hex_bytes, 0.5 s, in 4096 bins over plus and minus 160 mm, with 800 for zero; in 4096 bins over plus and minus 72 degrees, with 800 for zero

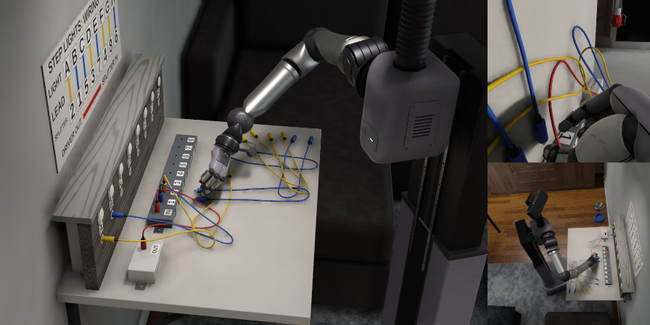R -85 1179 1593, -61 79 -7, 5 -5 -100, 9, tips 13 24 104, 13 55 105, 5 37 62, -9 34 55. Base. Camera 1213, 1 57 82, 100 -2 0

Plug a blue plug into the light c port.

89D83C8D7800800800E2C7FA7D48107F482280E800800800800800800800800800
